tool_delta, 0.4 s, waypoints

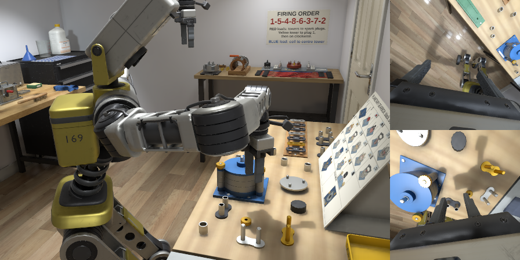R 144 428 808, 0 100 0, 32 0 -95, 40. L -33 137 1342, 0 100 0, 24 0 -97, 110. Base. Camera 1366, -1 35 94, 100 3 0

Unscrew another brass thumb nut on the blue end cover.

R530467477500500586500 L500500500 B500500500
